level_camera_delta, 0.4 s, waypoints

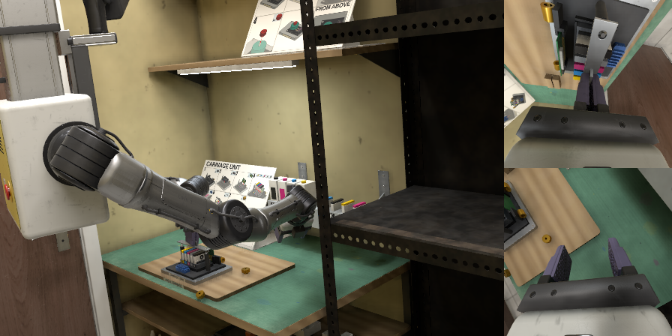R 57 542 1670, -19 71 68, 96 0 28, 62. L -248 558 1756, -18 97 19, -75 0 -67, 3. Base. Camera 678, -2 20 98, 99 10 0

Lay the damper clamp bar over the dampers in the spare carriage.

R500500500 L500508500500500500497 B500500500
